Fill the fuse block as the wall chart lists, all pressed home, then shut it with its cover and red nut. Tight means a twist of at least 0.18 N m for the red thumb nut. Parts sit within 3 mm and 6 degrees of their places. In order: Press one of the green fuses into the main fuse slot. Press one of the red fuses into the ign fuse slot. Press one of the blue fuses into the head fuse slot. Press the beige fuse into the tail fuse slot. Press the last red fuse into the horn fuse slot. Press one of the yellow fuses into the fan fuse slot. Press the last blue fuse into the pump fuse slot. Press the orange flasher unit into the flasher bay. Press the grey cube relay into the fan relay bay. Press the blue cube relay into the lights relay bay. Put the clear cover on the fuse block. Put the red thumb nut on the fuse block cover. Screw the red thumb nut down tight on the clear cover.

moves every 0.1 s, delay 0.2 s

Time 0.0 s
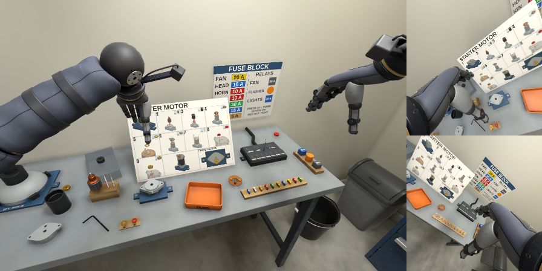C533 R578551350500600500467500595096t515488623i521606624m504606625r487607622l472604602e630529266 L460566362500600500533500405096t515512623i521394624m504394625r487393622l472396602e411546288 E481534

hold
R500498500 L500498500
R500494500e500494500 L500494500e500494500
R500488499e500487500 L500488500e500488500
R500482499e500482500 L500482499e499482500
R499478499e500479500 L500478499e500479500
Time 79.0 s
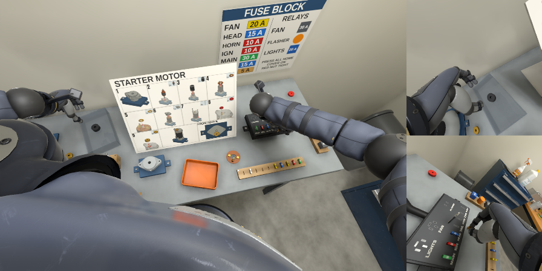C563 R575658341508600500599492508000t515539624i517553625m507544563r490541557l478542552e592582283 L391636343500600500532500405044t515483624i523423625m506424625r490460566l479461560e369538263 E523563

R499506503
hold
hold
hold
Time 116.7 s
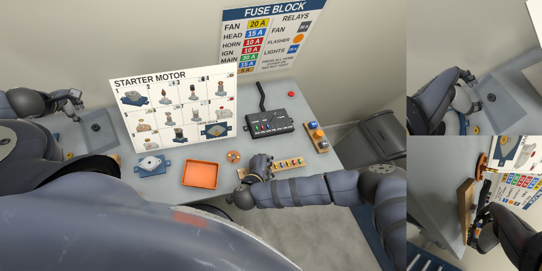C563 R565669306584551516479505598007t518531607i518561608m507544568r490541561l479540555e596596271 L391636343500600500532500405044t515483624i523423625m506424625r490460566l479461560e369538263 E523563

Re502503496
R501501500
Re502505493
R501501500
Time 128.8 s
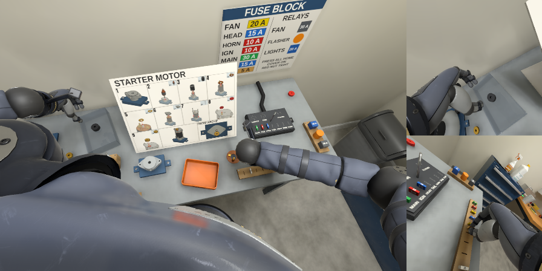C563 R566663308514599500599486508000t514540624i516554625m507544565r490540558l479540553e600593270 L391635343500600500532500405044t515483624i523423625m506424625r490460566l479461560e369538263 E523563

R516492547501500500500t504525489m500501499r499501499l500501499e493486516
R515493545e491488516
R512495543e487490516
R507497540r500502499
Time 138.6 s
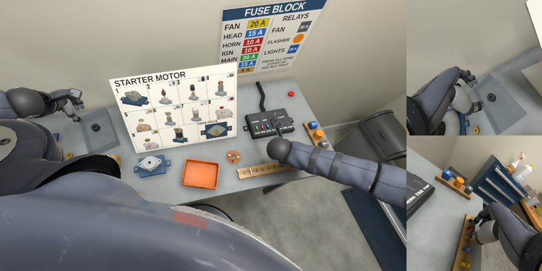C563 R589668310514599501599486507001t515535624i516559626m506543574r490540566l479539560e612588262 L391635343500600500532500405044t515483624i523423625m506424625r490460566l479461560e369538263 E523563

hold
Rt501509497i502489496m500500499r500500499l500500499
Rt502518492i503481491m500500497r500500497l500500497
Rt503526488i504475487l501500497
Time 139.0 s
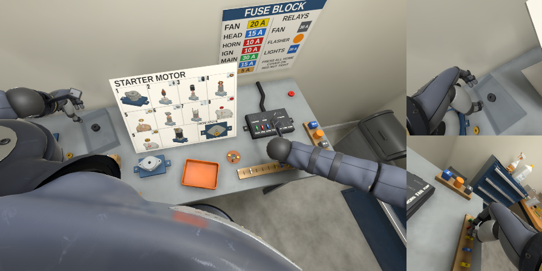C563 R589668310514599501599486507000t515538625i516554626m506543574r490540566l479539560e612588262 L391635343500600500532500405044t515483624i523423625m506424625r490460566l479461560e369538263 E523563

Rt503525489m500500497r500500497
Rm500500497r500500497l501501498
R500496500t504524489i503476488m500500497l501501498
R500490502m500500497r500500497l500500498
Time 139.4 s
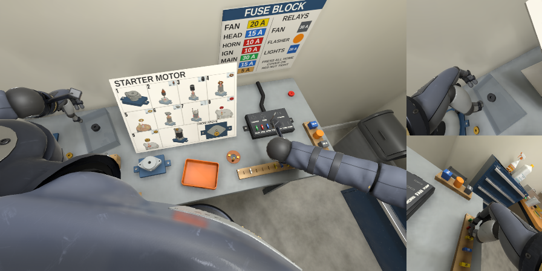C563 R589668310514599501599486507000t515539624i518552625m506543571r490540563l479539557e612588262 L391635343500600500532500405044t515483624i523423625m506424625r490460566l479461560e369538263 E523563

R498484511m500500497l500500498
R494481524t506524489m500500497r500501497l500500498
R490483538e485491525
R488488547m500500497r500501498l500501498e478492530
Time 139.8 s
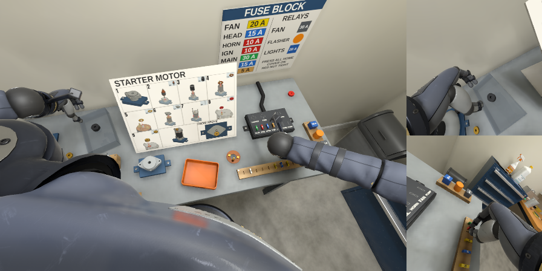C563 R588663314514599501599486507000t513540624i516553625m506544567r490540559l479540554e612587263 L391635343500600500532500405044t515483624i523423625m506424625r490460566l479461560e369538263 E523563

R488491549e473495529
R489493547e472496526
R491497542m500501499r499501499l500501499e472497523
R492502535
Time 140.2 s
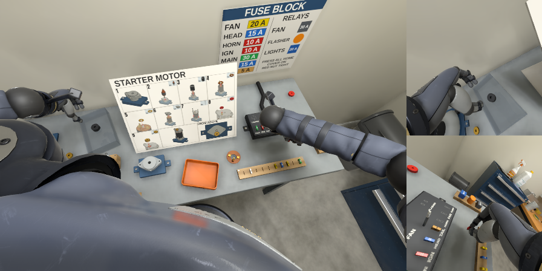C563 R584658331514599500599486507000t514540624i516553625m506544564r490541557l478541552e603584274 L391635343500600500532500405044t515483624i523423625m506424625r490460566l479461560e369538263 E523563

R495507525
R497511515r500502499
R499509506
hold
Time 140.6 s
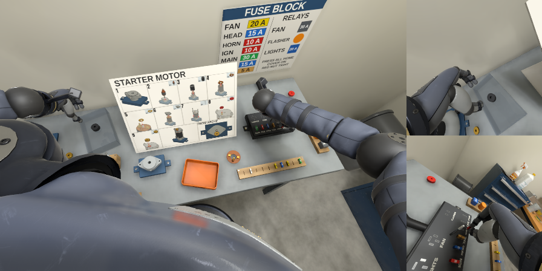C563 R580659347514599500599486507000t514540624i516553625m506545563r490542556l478542551e591583283 L391635343500600500532500405044t515483624i523423625m506424625r490460566l479461560e369538263 E523563

hold
hold
R500501500
hold
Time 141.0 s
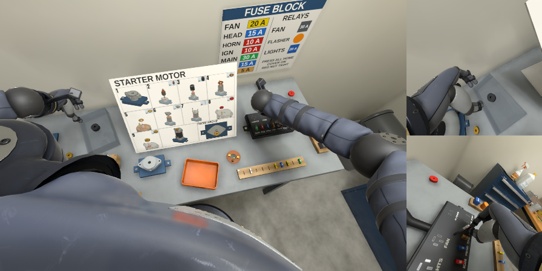C563 R580661348514599501599486507000t514540624i516553625m506545563r490543555l478542551e589585284 L391635343500600500532500405044t515483624i523423625m506424625r490460566l479461560e369538263 E523563

hold
hold
R500500504502503501500t507524489
R499501508503506502500
R499501506502505501500
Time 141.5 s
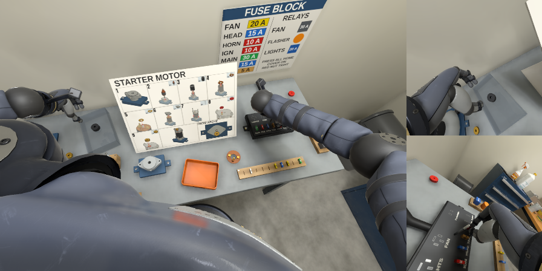C563 R580661348514599501599486507000t514540624i516553625m506545563r490543555l478542551e589585283 L391635343500600500532500405044t515483624i523423625m506424625r490460566l479461560e369538263 E523563

hold
hold
hold
R501501499
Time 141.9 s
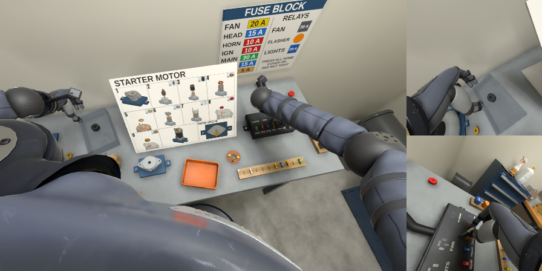C563 R580661350513599503599487501000t514539624i516553625m506545563r490543555l478542551e586585284 L391635343500600500532500405044t515483624i523423625m506424625r490460566l479461560e369538263 E523563

R501503500
R500504500
R500504500
R500505500
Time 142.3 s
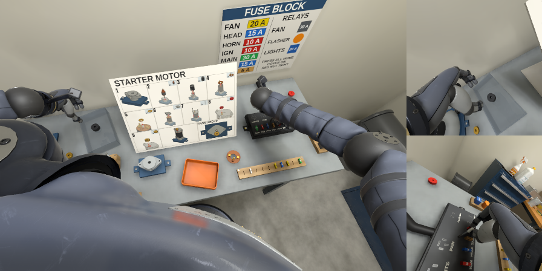C563 R580662350513599503599487501000t514539624i516553625m506545563r490543555l478542551e586586285 L391635343500600500532500405044t515483624i523423625m506424625r490460566l479461560e369538263 E523563

hold
R500505499
hold
hold
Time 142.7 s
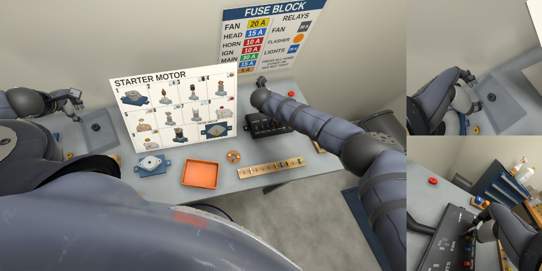C563 R580662351513599503599487501000t514540624i516553625m506545563r490543555l478542551e585586285 L391635343500600500532500405044t515483624i523423625m506424625r490460566l479461560e370538263 E523563

Rt508528487i506472485
R499505499500500499500t509533482i508467480
R499506499t509534481i508466479
R499507499500500499500
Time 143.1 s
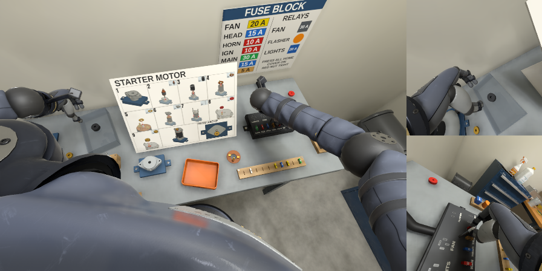C563 R580662351513599503599487501000t514540624i516553625m506545563r490543555l478542551e585586285 L391635343500600500532500405044t515483624i523423625m506424625r490460566l479461560e369538263 E523563

R499508498
R500510498499500500500
R500511499
R499511498499500500500
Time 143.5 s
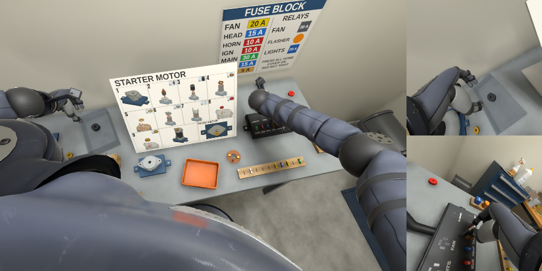C563 R580662351515599504599485501000t514541623i516553626m506545563r490543555l478542551e584586285 L391635343500600500532500405044t515483624i523423625m506424625r490460566l479461560e370538263 E523563

R499511498
hold
Rt506533482i508464478
hold
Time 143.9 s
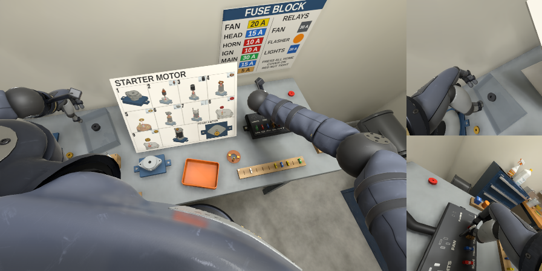C563 R580663351516599504599484501000t514541623i516554626m506545563r490543555l478542551e584587285 L391635343500600500532500405044t515483624i523423625m506424625r490460566l479461560e370538264 E523563

hold
R500512498
R500513498
R500514498
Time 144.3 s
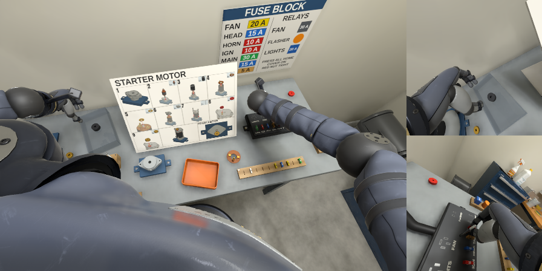C563 R580663351516599504599484501000t513541623i516554626m506545563r490543555l478542551e584587285 L391635343500600500532500405044t515483624i523423625m506424625r490460566l479461560e370538264 E523563

R499515498499500500500
R499516498
R500515498
hold
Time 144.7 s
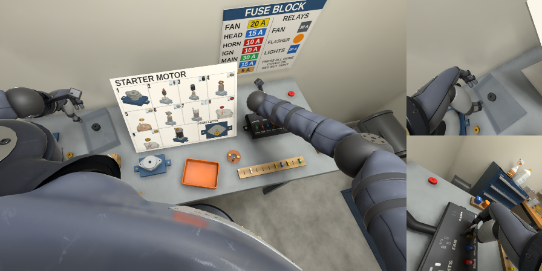C563 R580664351518598504598482501000t513542623i516554626m506545563r490543555l478542551e583587286 L391635343500600500532500405044t515483624i523423625m506424625r490460566l479461560e370538264 E523563

hold
hold
R501510498499500503500t503517493i503480491
R501506499498500504500t500499500i500499500
R501503500t499498500i499501500
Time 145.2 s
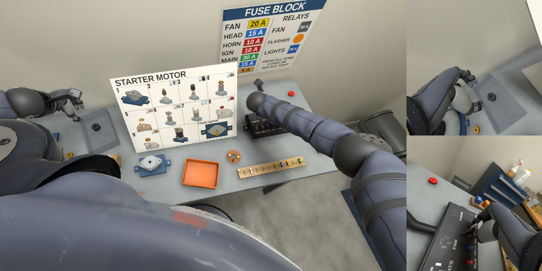C563 R580664351517598504598483500000t513542623i517554626m506545563r490543555l478542551e582588286 L391635343500600500532500405044t515483624i523423625m506424625r490460566l479461560e370538264 E523563

R502501501499500502500t499497500i498502499
R502500501t500496500i499502499
R501498500500500501500
R501493499i499502500e506493501
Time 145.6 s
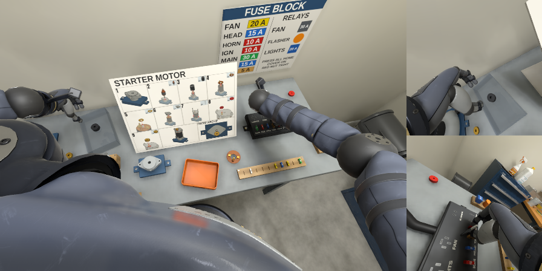C563 R579664350513599503599487501000t512539622i517557626m506545563r490543555l478542551e584587284 L391635343500600500532500405044t515483624i523423625m506424625r490460566l479461560e369538263 E523563

R502488495
R504489478t501499501m500501503r500498504l500498504
R507492461t502498501m500499504l500499503
R507498452499499500500t502498501m500499508r500498507l501498506
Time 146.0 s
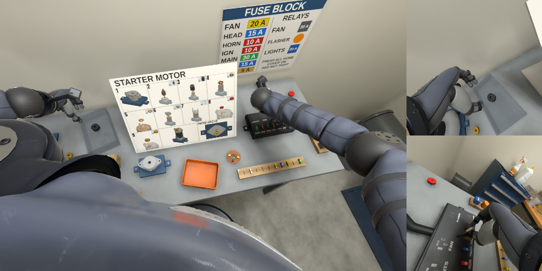C563 R580660348513599503599487501000t513537623i516559626m506545563r490543556l478542551e587585284 L391635343500600500532500405044t515483624i523423625m506424625r490460566l479461560e369538263 E523563

R505502450499498500500t501499501m500500505r500500504l501500503e531502475
R503505450498497500500m500501504r500500504l500500503e527502476
R501507451498497499500m500500502l500500502e523503476
R501509454498497499500m500500502r500500502e518505478
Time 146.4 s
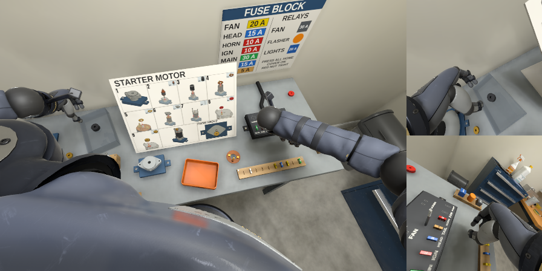C563 R582660328513599503599487503002t515535624i516559626m506544570r490541563l479540557e601586275 L391635343500600500532500405044t515483624i523423625m506424625r490460566l479461560e369538263 E523563

R501511461498497500500m500500502e513506480
R501514476r500499501l501500501e505507488
R500515491m500499501r500499501e498507496
R500511499m500499501e496505500
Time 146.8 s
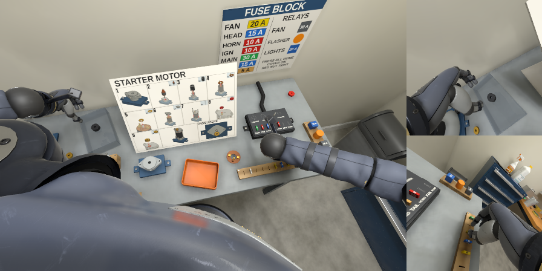C563 R583664310514599501599486508002t515535624i516559626m506544573r490541565l478540558e610588265 L391635343500600500532500405044t515483624i523423625m506424625r490460566l479461560e369538263 E523563

R500505501
hold
hold
R500500500
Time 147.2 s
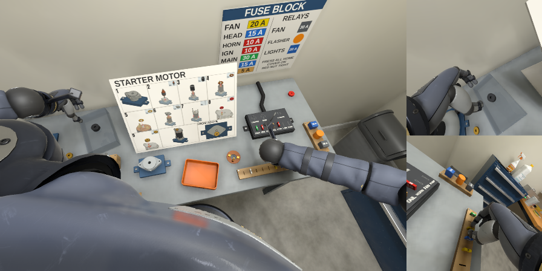C563 R583668308514599501599486508001t515535624i516559626m507543574r490540566l479540559e610589263 L391636343500600500532500405044t515483624i523423625m506424625r490460566l479461560e369538263 E523563

hold
hold
hold
Rt500504500i500495500
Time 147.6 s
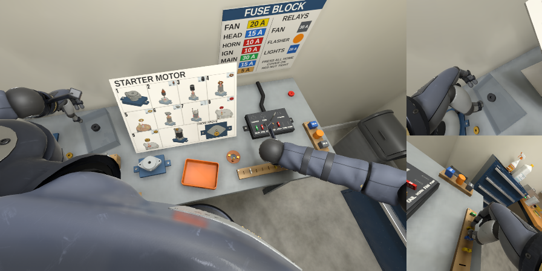C563 R583668309514599501599486508001t515535624i516559626m507543574r490540566l479540559e609590264 L391635343500600500532500405044t515483624i523423625m506424625r490460566l479461560e369538263 E523563

hold
Rt500504500i501494500
Rt500501500
Rt501509497i502489496m500500499r500500499
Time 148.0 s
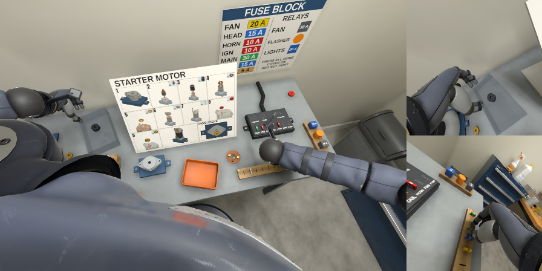C563 R583668309514599501599486508000t515538624i516556626m507543574r490540566l479540559e609590264 L391635343500600500532500405044t515483624i523423625m506424625r490460566l479461560e369538263 E523563

Rt502519492i503481491m500500497r500500497l500500497
Rt503526488i504476487
Ri501477488m500500497r500500497
Rt503524489i498477488m500500497r500500497l501501498
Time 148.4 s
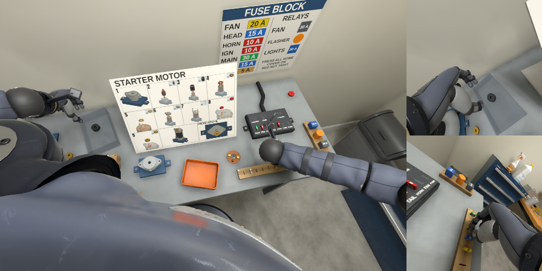C563 R583668309514599501599486508000t515539624i523552625m507543572r490540564l479540557e609590264 L391636343500600500532500405044t515483624i523423625m506424625r490460566l479461560e369538263 E523563

Rt505524489m500500497l501501498
R501498499t507524490m500500497r500500497l500501498
R501494499
R501488504t507524489m500500497r500501497l500500498
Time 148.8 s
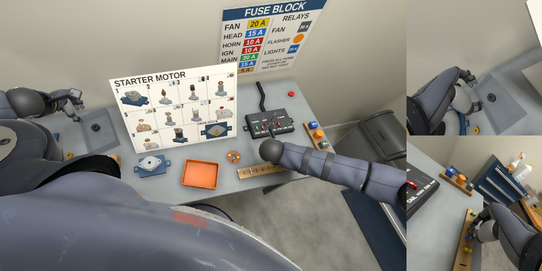C563 R583668309514599501599486508000t513540624i517553625m507543568r490540560l479540555e609590263 L391636343500600500532500405044t515483624i523423625m506424625r490460566l479461560e369538263 E523563

R502483513
R504482526m500500497l500501498
R506487538t508524489m500501498r499501499e492489518
R507491545e487490522
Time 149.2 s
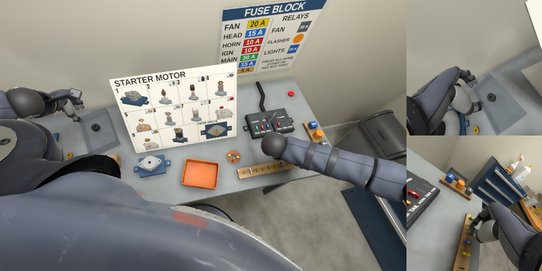C563 R584662313514599501599486508000t513540624i517553625m507544565r490541557l479541552e610588265 L391635343500600500532500405044t515483624i523423625m506424625r490460566l479461560e369538263 E523563

R507492547e484491522
R506493545m500501499r500501499l500500499e482493521
R504495542e479495521
R500498538
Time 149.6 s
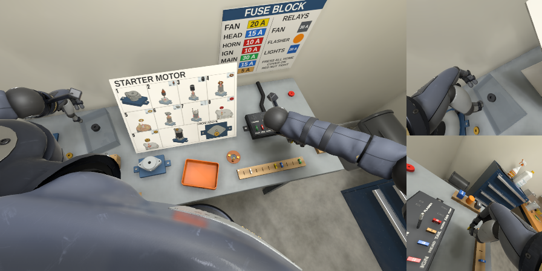C563 R586658329514599500599486508000t513540623i517553625m507544563r490542557l478542552e605583273 L391636343500600500532500405044t515483624i523423625m506424625r490460566l479461560e369538263 E523563

R497500535
R496505527t509524489r500501500
R496510516
R498510507
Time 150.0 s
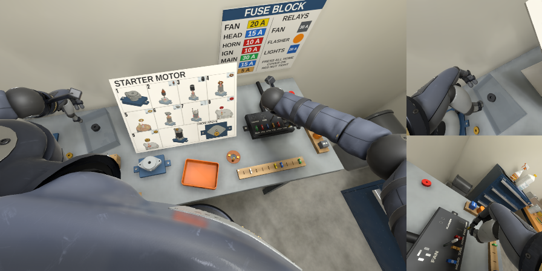C563 R586658348513599500599487508000t513540624i517553625m507545563r490542556l478542551e595582282 L391635343500600500532500405044t515483624i523423625m506424625r490460566l479461560e369538263 E523563

R500506502
hold
hold
Rt510524489i504477489
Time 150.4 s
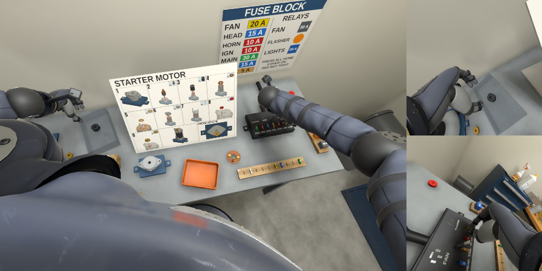C563 R586661351514599500599486508000t513540624i517553625m507545563r490543556l478542551e589584284 L391635343500600500532500405044t515483624i523423625m506424625r490460566l479461560e369538263 E523563

hold
hold
R500501499504505500500
R499502499506510501500
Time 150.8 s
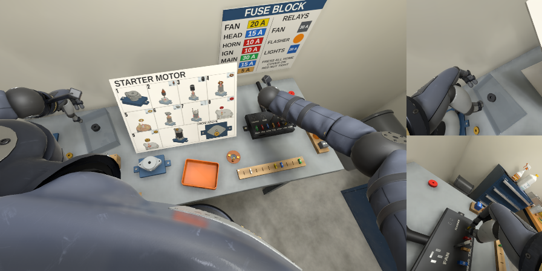C563 R586661351514599501599486508000t514540624i516553625m507545563r490543556l478542551e589584284 L391636343500600500532500405044t515483624i523423625m506424625r490460566l479461560e369538263 E523563

R499503500504507501500
R500503500502503500500
R500504500
R501504500
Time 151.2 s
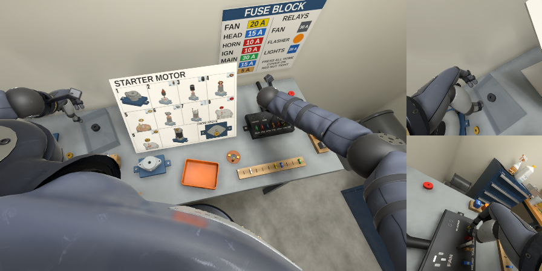C563 R585662352513599505599487498000t517540624i516553626m507545563r490543556l478542551e588585284 L391635343500600500532500405044t515483624i523423625m506424625r490460566l479461560e369538263 E523563

R501504499
R501505499
hold
Rt505523489
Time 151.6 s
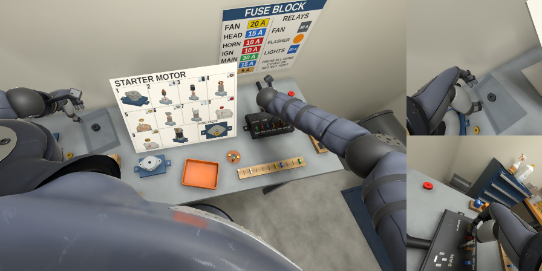C563 R585662352513599506599487497000t518540624i516554626m507545563r490543556l478542551e587586284 L391636343500600500532500405044t515483624i523423625m506424625r490460566l479461560e370538263 E523563

hold
hold
R501503499t504521491i504478489
R501500499t504520492i504479490
